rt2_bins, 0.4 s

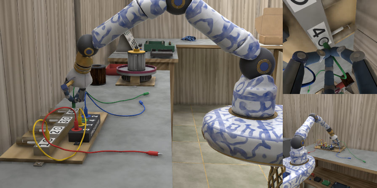R 699 -80 87, 33 -41 -85, 55 -65 52, 1, tips 0 -8 144, 9 3 145, -8 3 145. Base. Camera 353 1152 441, 7 -96 -26, -100 -8 0

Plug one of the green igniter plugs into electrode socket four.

0 128 128 128 128 128 128 255 128 128 128 128 128 128 128 128 128 128 128 128
